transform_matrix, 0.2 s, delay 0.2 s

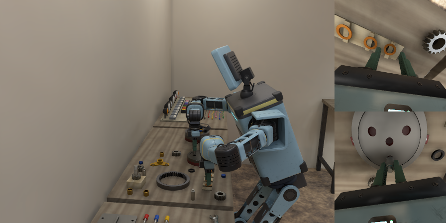R 362 -159 83, -1 0 -100, -7 100 0, 19. L 315 200 42, -1 -1 -100, -3 100 -1, 45. Base. Camera 499 1764 831, 2 -97 -26, -100 -1 -1
right matrix: -0.998 -0.067 -0.005 0.362 -0.067 0.998 0.001 -0.159 0.005 0.001 -1.000 0.083; gripper: 0.019
left matrix: -1.000 -0.027 -0.009 0.315 -0.027 1.000 -0.009 0.200 0.010 -0.009 -1.000 0.042; gripper: 0.045
base: 0.000 0.000 0.000

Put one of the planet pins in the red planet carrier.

right matrix: -0.998 -0.067 -0.005 0.363 -0.067 0.998 0.001 -0.160 0.005 0.001 -1.000 0.076; gripper: 0.000
left matrix: -1.000 -0.027 -0.010 0.313 -0.027 1.000 -0.009 0.199 0.010 -0.009 -1.000 0.035
